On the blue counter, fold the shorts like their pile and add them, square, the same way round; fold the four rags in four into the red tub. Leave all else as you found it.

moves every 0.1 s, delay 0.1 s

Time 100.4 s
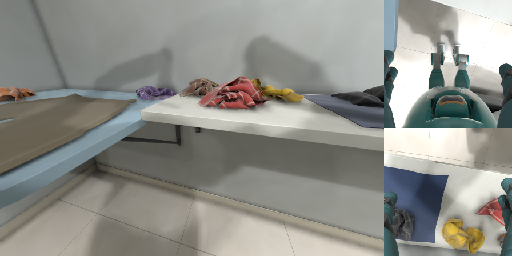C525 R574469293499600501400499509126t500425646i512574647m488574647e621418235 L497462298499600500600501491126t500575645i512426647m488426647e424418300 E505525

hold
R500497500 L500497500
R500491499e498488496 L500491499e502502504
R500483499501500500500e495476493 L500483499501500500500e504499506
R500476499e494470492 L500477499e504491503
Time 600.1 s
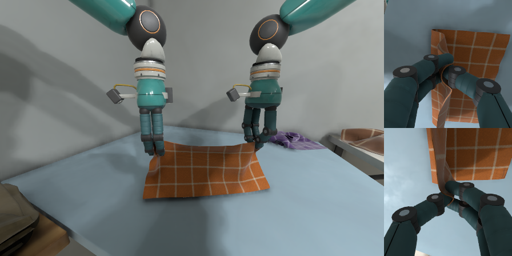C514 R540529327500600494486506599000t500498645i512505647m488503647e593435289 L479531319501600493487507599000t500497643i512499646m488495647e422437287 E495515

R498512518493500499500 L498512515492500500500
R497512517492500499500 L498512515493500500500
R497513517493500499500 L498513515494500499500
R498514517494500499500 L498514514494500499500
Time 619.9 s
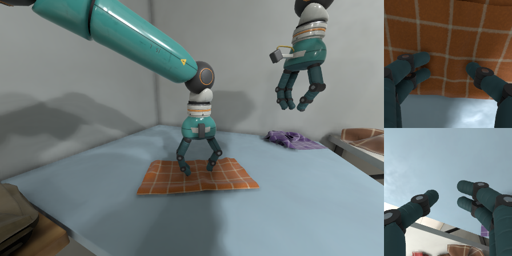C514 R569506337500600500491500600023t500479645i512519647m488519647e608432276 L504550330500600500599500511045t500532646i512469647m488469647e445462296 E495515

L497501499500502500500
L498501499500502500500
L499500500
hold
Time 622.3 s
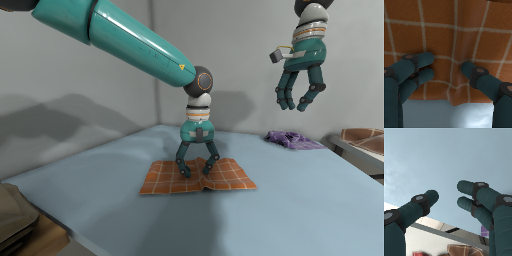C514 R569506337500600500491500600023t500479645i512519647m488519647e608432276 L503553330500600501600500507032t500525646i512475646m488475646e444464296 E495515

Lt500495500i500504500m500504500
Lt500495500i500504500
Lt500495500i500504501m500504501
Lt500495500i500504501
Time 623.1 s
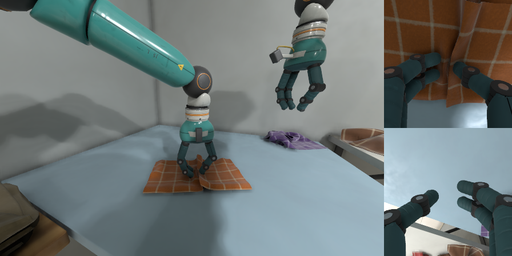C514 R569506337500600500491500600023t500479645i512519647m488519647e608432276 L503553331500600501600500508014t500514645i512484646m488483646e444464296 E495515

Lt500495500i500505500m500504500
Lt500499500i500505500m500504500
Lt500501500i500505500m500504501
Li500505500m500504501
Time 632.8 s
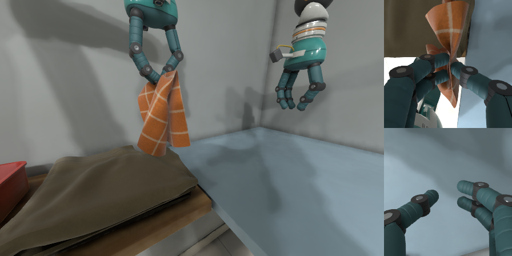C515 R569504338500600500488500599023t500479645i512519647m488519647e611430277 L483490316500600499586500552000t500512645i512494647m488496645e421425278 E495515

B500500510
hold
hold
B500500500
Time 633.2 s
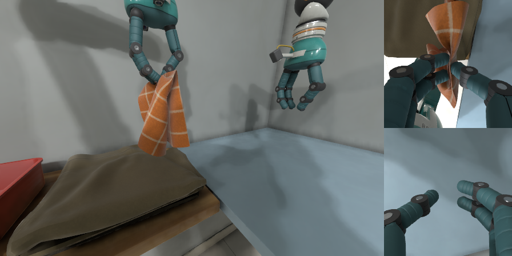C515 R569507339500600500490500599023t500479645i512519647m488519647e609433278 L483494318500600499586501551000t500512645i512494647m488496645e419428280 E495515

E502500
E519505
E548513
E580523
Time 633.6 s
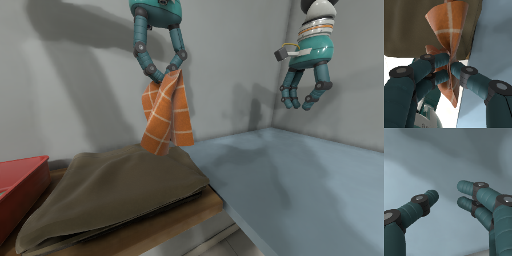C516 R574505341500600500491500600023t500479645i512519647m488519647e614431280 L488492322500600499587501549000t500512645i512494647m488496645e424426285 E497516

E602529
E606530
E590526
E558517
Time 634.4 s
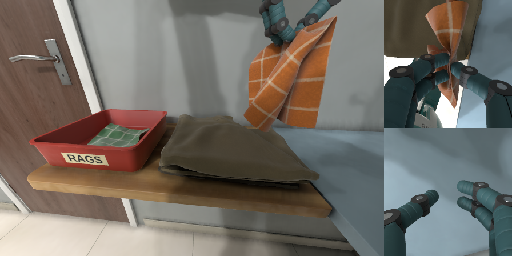C525 R622501284500600500549500587023t500479645i512519647m488519647e620427211 L539488317499600500600501491000t500512645i512494647m488496645e466422323 E530525

hold
hold
hold
hold
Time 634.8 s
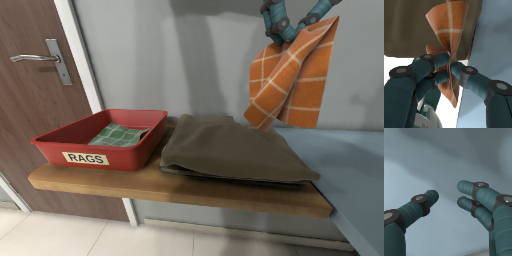C525 R622501283500600500550500587023t500479645i512519647m488519647e620427211 L540488317499600500600501491000t500512645i512494647m488496645e466422323 E530525

hold
hold
hold
L493499502
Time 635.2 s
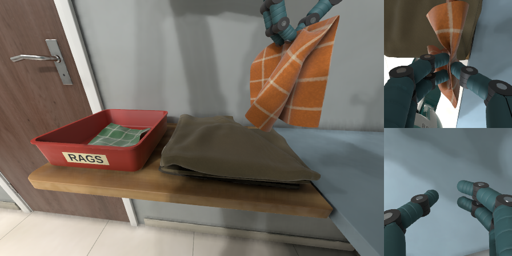C525 R622501283500600500550500587023t500479645i512519647m488519647e620427211 L540488317499600500600501491000t500512645i512494647m488496645e466422323 E530525

L484499505
L475498508
L469497510
L467496511
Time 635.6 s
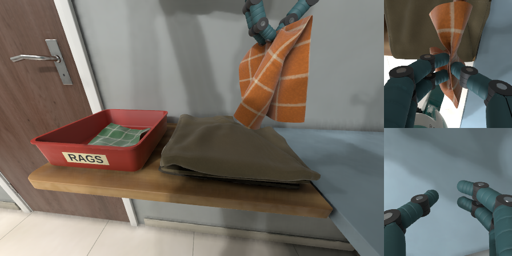C525 R622501283500600500550500587023t500479645i512519647m488519647e620427211 L531487319499600500600500491000t500512645i512494647m488496645e459422324 E530525

L466497511500499500500
L466497510e465500500
L466497510e466500498
L466497511500500500500e466500496
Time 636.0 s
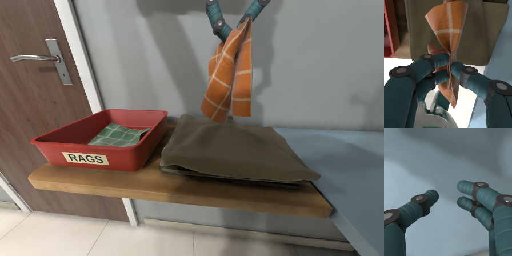C525 R622501283500600500550500587023t500479645i512519647m488519647e620427210 L516486324500600500600500492000t500512645i512494647m488496645e444422325 E530525

L467497511e466503496
L467497510
L466498510
L466500510
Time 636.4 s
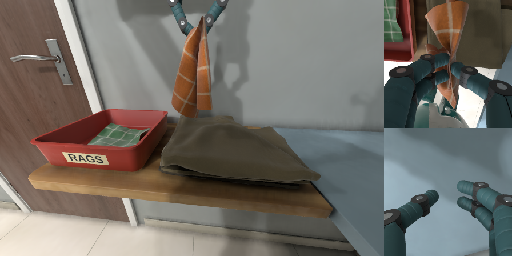C525 R622501283500600500550500587023t500479645i512519647m488519647e620427211 L500484329500600500600500491000t500512645i512494647m488496645e425424323 E530525

L466503509
L466504509
L466504509
L466505509
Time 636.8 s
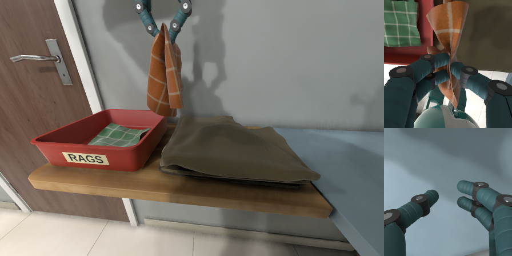C525 R622501283500600500550500587023t500479645i512519647m488519647e620427211 L486486333500600499600500491000t500512645i512494647m488496645e414428320 E530525

L467505508501499500500
L467506508
L468508508
L471515506
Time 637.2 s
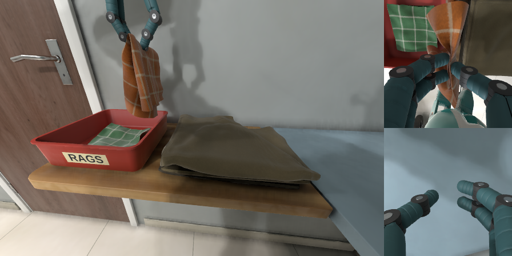C525 R622501283500600500550500587023t500479645i512519647m488519647e620427211 L471488336501600500600499492000t500512645i512494647m488496645e401433315 E530525

L475522505
L482528503
L489530502
L495525502
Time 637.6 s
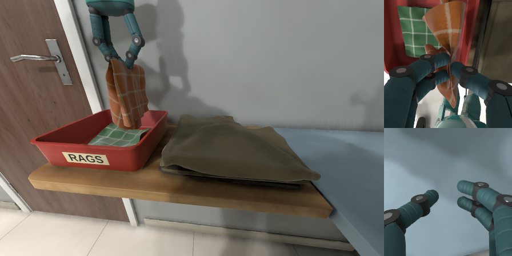C525 R622501283500600500550500587023t500479645i512519647m488519647e620427211 L462499338500600500600500492000t500512645i512494647m488496645e393438310 E530525

L499519500
L500510500
L500503500
hold
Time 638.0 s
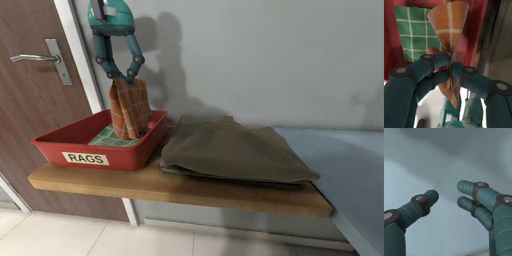C525 R622501283500600500550500587023t500479645i512519647m488519647e620427211 L461505338500600500600500492000t500512645i512494647m488496645e392439310 E530525

hold
hold
hold
hold
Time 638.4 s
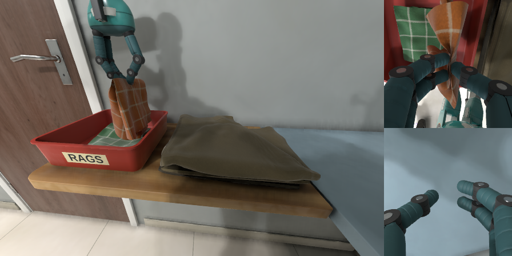C525 R622501283500600500550500587023t500479645i512519647m488519647e620427211 L461506338500600500600500492000t500512645i512494647m488496645e392439310 E530525

hold
hold
hold
hold
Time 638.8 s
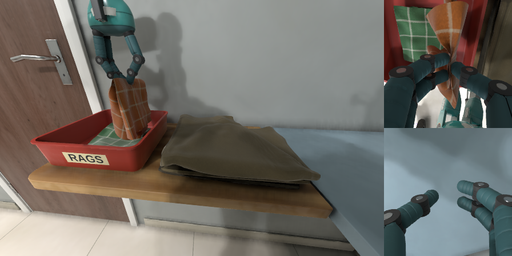C525 R622501283500600500550500587023t500479645i512519647m488519647e620427211 L461505338500600500600500492000t500512645i512494647m488496645e392439310 E530525

hold
hold
hold
hold
hold
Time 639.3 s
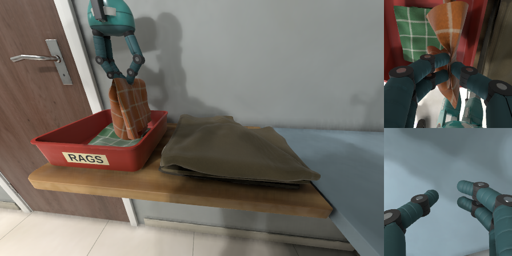C525 R622501283500600500550500587023t500479645i512519647m488519647e620427211 L461505338500600500600500492000t500512645i512494647m488496645e392439310 E530525

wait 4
L502502500500500499500
L505504500500500497500
L508507500499500495500
L509510499499500494500
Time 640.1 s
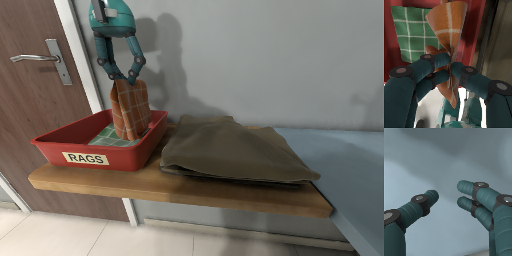C525 R622501283500600500550500587023t500479645i512519647m488519647e620427211 L462506338503600500600498492000t500512645i512494647m488496645e392440310 E530525

L506513500500500492500
L502514500500500491500
L498514500499500491500
L496513500499500492500
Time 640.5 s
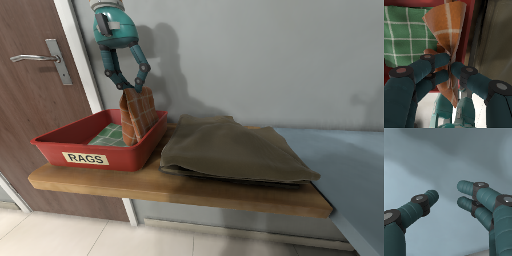C525 R622501283500600500550500587023t500479645i512519647m488519647e620427211 L465512338514599499599486492000t500512645i512494647m488496645e390441308 E530525

L491509501500500495500
L487505501500500497500
L485504501500500497500
L484504501
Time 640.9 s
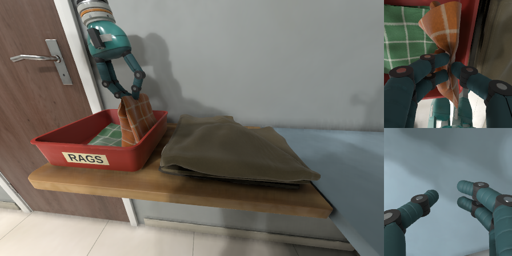C525 R622501283500600500550500587023t500479645i512519647m488519647e620427210 L461516338523597498597477492000t500512645i512494647m488496645e384443302 E530525

L484504501500500499500
L485504502500500498500e490506488
L485505502
L486506501
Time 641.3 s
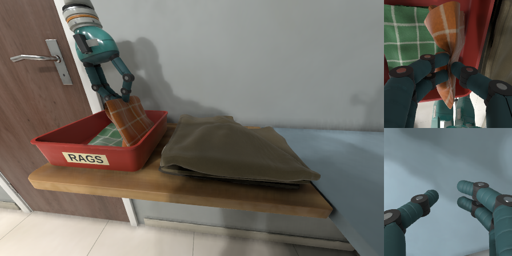C525 R622501283500600500550500587023t500479645i512519647m488519647e620427211 L455518339525597498596475492000t500512645i512494647m488496645e381444297 E530525

L486508501
L487509501
L487509501
L488508501
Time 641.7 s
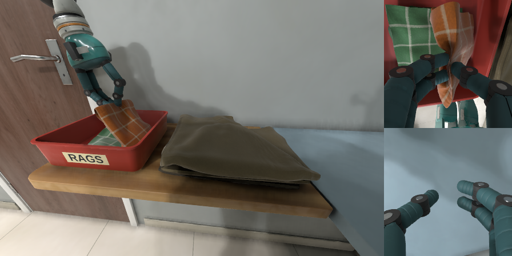C525 R622501283500600500550500587023t500479645i512519647m488519647e620427211 L449521339526597498596474492000t500512645i512494647m488496645e379445294 E530525

L490507501
L493505501
hold
L499500500
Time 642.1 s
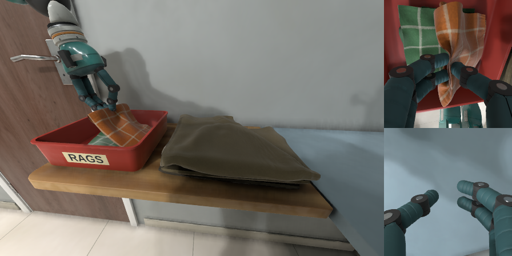C525 R622501283500600500550500587023t500479645i512519647m488519647e620427211 L444524340526597498596474492000t500512645i512494647m488496645e377446292 E530525

hold
hold
hold
hold
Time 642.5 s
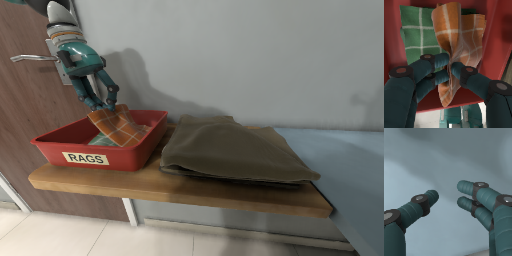C525 R622501283500600500550500587023t500479645i512519647m488519647e620427211 L444524340526597498596474492000t500512645i512494647m488496645e377446292 E530525

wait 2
L500501500
L498503500
L496506500
L494510500
L493513501
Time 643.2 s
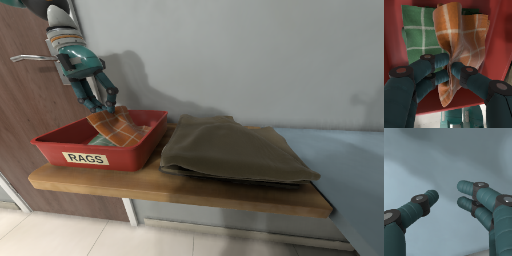C525 R622501283500600500550500587023t500479645i512519647m488519647e620427211 L442527340525597498596474492000t500512645i512494647m488496645e377446292 E530525

L493513501
L492513500
L493514500
L494514501
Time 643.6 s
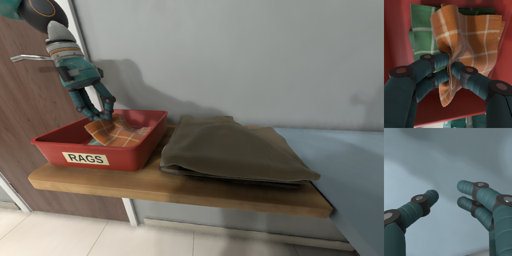C525 R622501283500600500550500587023t500479645i512519647m488519647e620427211 L439533340526597498596474492000t500512645i512494647m488496645e377446292 E530525

L495515501
L496514501
L497511500
L498508500
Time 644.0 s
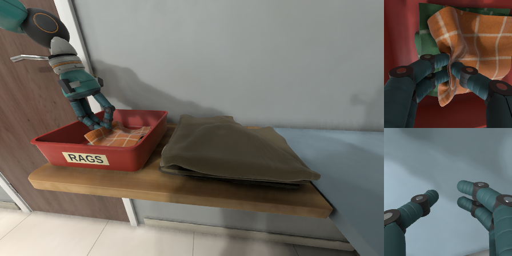C525 R622501283500600500550500587023t500479645i512519647m488519647e620427211 L437538340526597498596474492000t500512645i512494647m488496645e378445293 E530525

L499504500
hold
L500500500
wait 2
L500501500t500475486i500520489m500516491
L500501500500500501500t500488494i500507495m500504497
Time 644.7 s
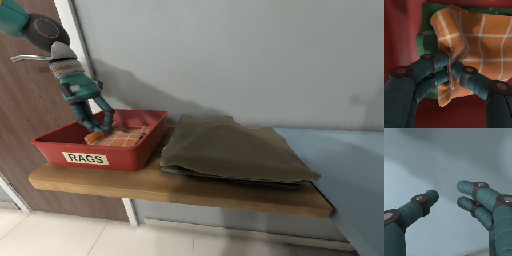C525 R622501283500600500550500587023t500479645i512519647m488519647e620427211 L437540340526597498596474492000t500512645i512494647m488496645e379445294 E530525

L499501500t500503499i500492499m500491500
L499501500500500501500t500508501i500487500m500486501
L499501500500499501500t500510502i500486501m500486502
L499501500500499502500i500491501m500491501
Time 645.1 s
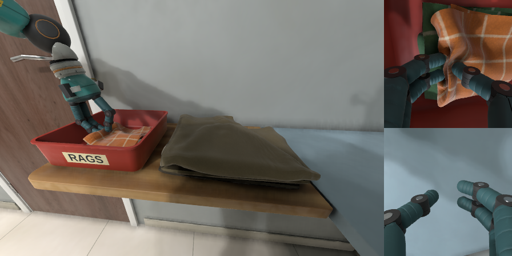C525 R622501283500600500550500587023t500479645i512519647m488519647e620427211 L437540340524597498597476492012t500516645i512486646m488486646e379445295 E530525

Lt500503500i500497500
L500501500500500501500m500499500
L499501500500500501500
L499501501500500501500m500501500
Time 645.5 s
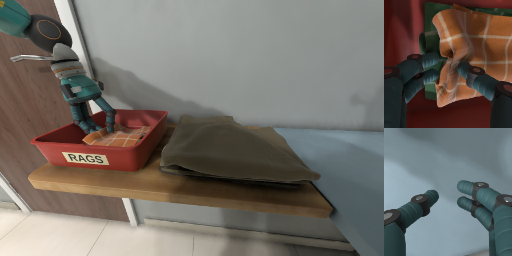C525 R622501283500600500550500587023t500479645i512519647m488519647e620427211 L436541340522598498597478493023t500520645i512481646m488480646e379445295 E530525

L500500501500500501500
L500500500
hold
hold
L498500500500500503500
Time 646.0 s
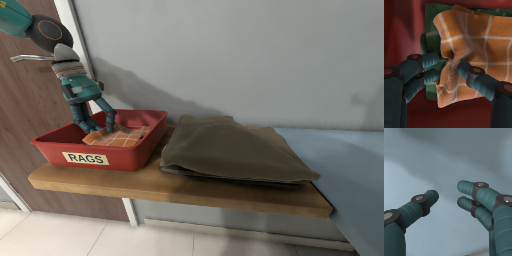C525 R622501283500600500550500587023t500479645i512519647m488519647e620427211 L436541341521598498597479493023t500520645i512481646m488481646e379445296 E530525

L495500500500500507500
L493501500500501512500
L492501500501501515500
L491500501502500516500
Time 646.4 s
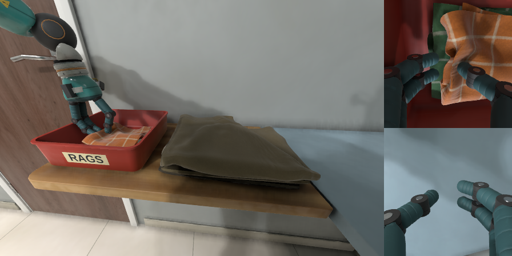C525 R622501283500600500550500587023t500479645i512519647m488519647e620427211 L434541340511599498599489492023t500521645i512481646m488481646e381445298 E530525

L490500501502500516500
L491495500501500513500
L492488500500500509500
L495483500500500505500i500498501
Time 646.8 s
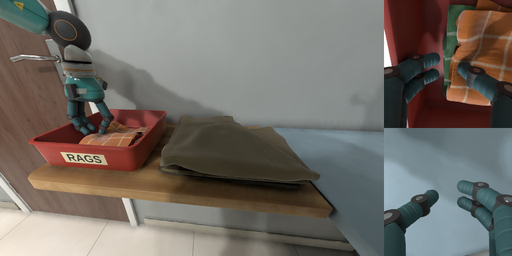C525 R622501283500600500550500587023t500479645i512519647m488519647e619427211 L429540341488599501599512492022t500521645i512482646m488481646e384445302 E530525

L499481500
L502479500
L503479500500500499500
L503479500500500498500
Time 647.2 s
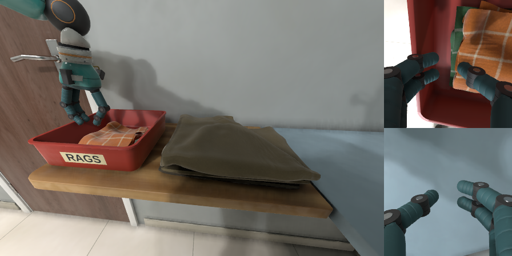C525 R622501283500600500550500587023t500479645i512519647m488519647e620427211 L428532341484599501598516492023t500521645i512481647m488481646e383444300 E530525

L504479500499500498500i500501500
L507481500499500498500
L510482500500500497500e499503499
L511482500500500497500
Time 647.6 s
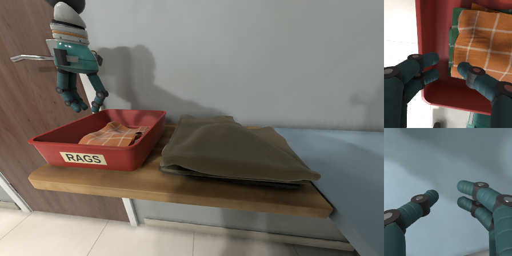C525 R622501283500600500550500587023t500479645i512519647m488519647e620427211 L431523341487599501599513492022t500521645i512481647m488481646e381444298 E530525

L512483500500500497500
L512483500499500497500
L512483500499500497500
L512483501500500498500
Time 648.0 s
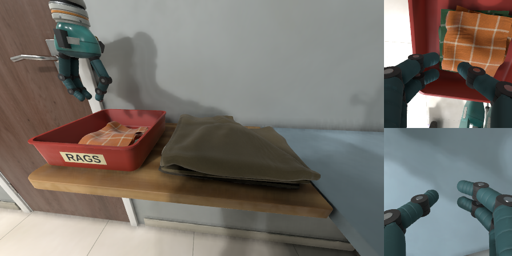C525 R622501283500600500550500587023t500479645i512519647m488519647e620427211 L436515341491600500599509492022t500521645i512481647m488481646e381444298 E530525

L512483501500500498500
L512483500500500497500
L512483500500500497500
L512482500499500497500
